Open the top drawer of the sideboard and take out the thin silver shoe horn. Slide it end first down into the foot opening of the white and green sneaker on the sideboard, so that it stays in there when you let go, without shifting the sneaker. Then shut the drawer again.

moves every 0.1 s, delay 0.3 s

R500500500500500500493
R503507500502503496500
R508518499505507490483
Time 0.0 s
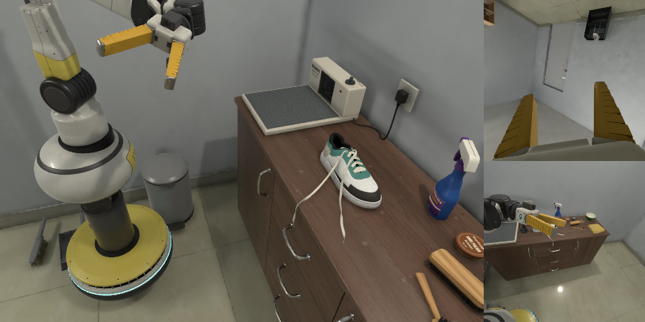C540 R448562387472507404590536476111e363526473

R515531498509511483500
R518539499511514478472
R519543499513516475500
R519544499514517475461
R520546498514517474500
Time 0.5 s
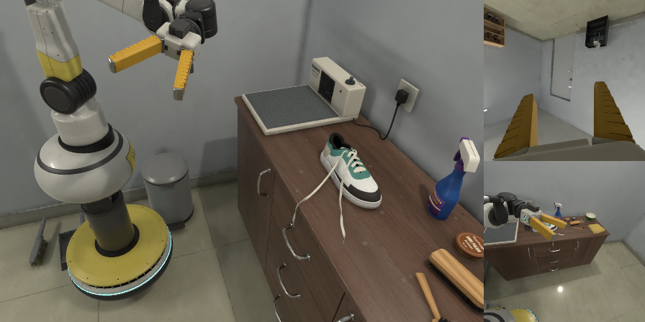C540 R452571387464521409592523469111e371527471

R521545499514517474471
R521545499514516474500
R521545499514516473489
R521544499513516474500
R521544499514517473490
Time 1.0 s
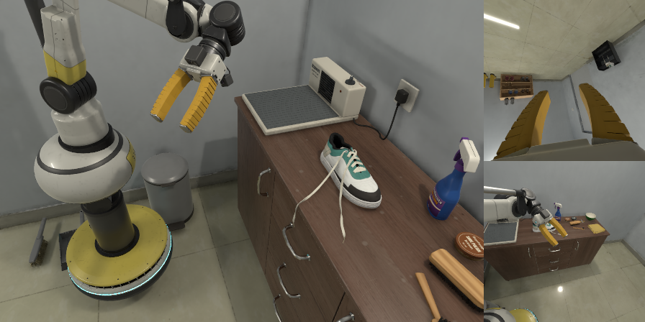C540 R462594386457558431582493443061e387530465

R522544499514517474500
R521544499514518475494
R522544499515519477500
R522544499516520478496
R521544499517521480500
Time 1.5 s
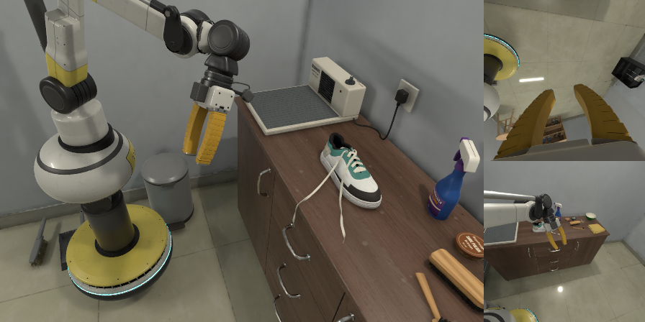C540 R473617386473587459554478418038e394533459

R520541500517522482500
R520541500519523484500
R520540499520523487500
R520540499521523488500
R519539499520523489500
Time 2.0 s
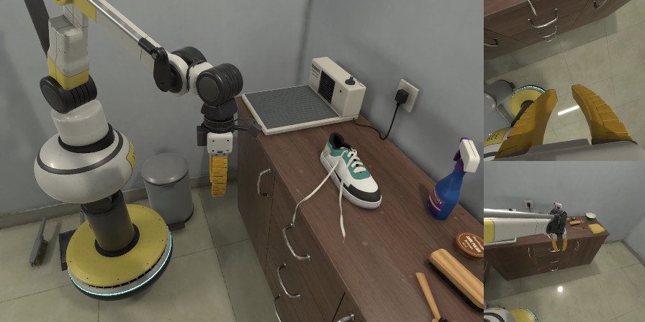C540 R484640386497600492513492401033e400537449

R518538500520524489500
R520539499521524489500
R520539499522524489500
R520539498521524489500
R520539498521524489500
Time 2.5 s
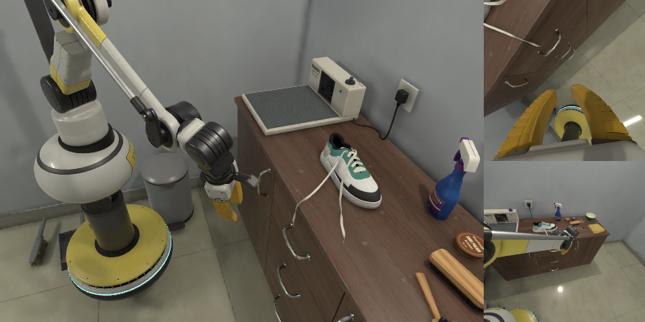C540 R495660386520595524473529408033e408548434

R519538499521523489500
R520538498521524489500
R520539499520524489500
R524540501518522490500
R529540506516518492500
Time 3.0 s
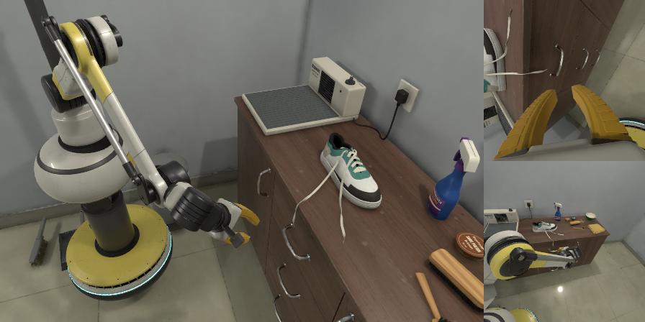C540 R505680385551575542450565443033e415564419

R531535509512513494500
R529529511506508497500
R521519509502503499500
R515511508
R508506504
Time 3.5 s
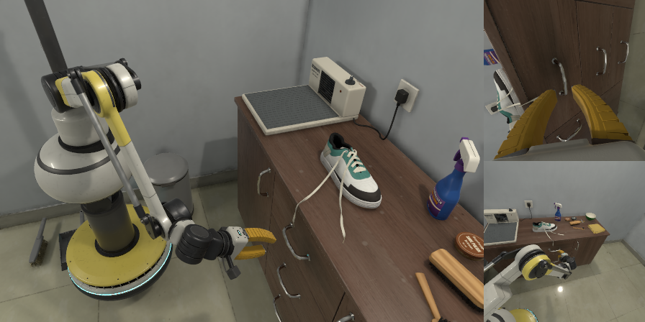C540 R519699387574555540448584482033e423586410

hold
hold
hold
R507505504
R515510507
R519513509
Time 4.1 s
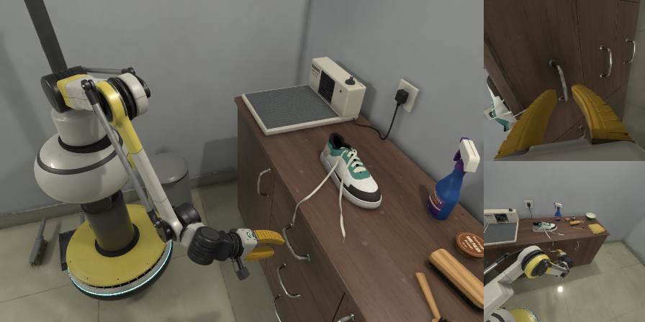C540 R524703390574554539448584483033e427593411

R519513509
R519513510
R519513509
R514511507
R511508506
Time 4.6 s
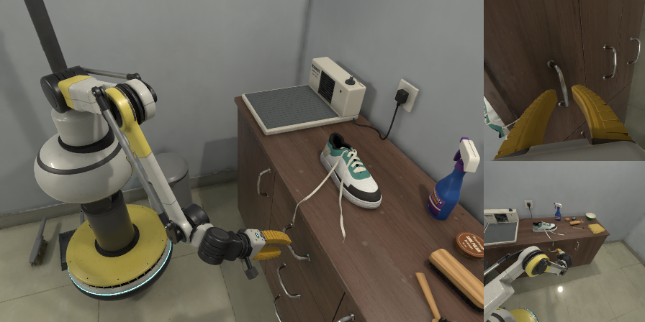C540 R531708393574554539448584483033e431598413

R506504503
hold
hold
R499500500500501500467
hold
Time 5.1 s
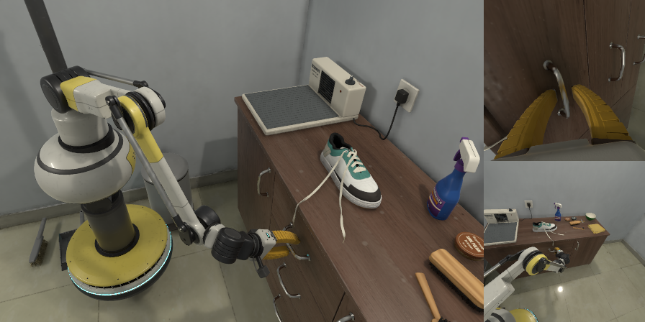C540 R538713397574554539448584483033e435604415

R500500500500500500500
hold
hold
hold
hold
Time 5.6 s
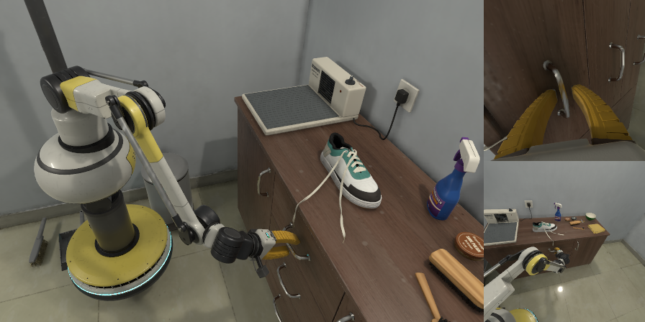C540 R538713397575554539448584483027e435604415

hold
hold
R489499497
R479500493
R462501488
